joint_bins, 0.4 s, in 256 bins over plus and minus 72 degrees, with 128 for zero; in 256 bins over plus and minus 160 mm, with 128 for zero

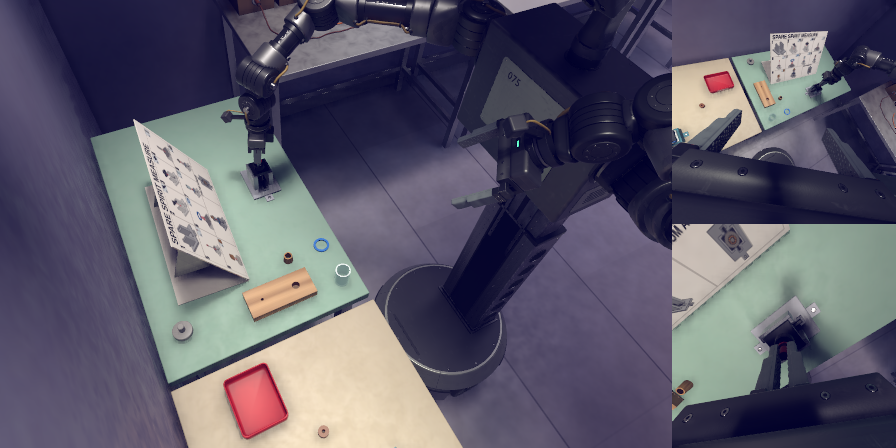R joints 87 48 -117 76 -58 2 -36, 554 -468 114, 7 -2 -100, -41 -91 -1, 11. L joints 126 39 -65 142 -75 15 -4, 387 108 577, 46 -51 -73, -61 -78 16, 110. Torso joints 913. Base. Camera 843 455 1162, -30 -48 -82, -89 46 6

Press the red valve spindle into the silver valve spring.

127 128 128 127 129 128 128 0 128 128 128 128 128 128 128 255 128 128 128 128
